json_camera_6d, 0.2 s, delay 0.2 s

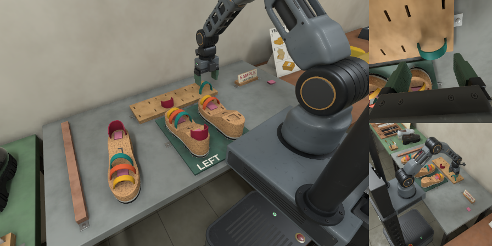R 102 -205 928, 6 76 65, 87 -36 35, 82. Base. Camera 555, -5 -75 -66
{"arm": {"position": [0.102, -0.205, 0.928], "rotation": [-0.498, -0.542, 0.677, 0.866, -0.360, 0.348], "gripper": 0.082}, "base": [0.000, 0.000, 0.000]}

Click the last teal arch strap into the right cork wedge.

{"arm": {"position": [0.102, -0.210, 0.941], "rotation": [-0.496, -0.546, 0.675, 0.866, -0.360, 0.346], "gripper": 0.082}, "base": [0.000, 0.000, 0.000]}
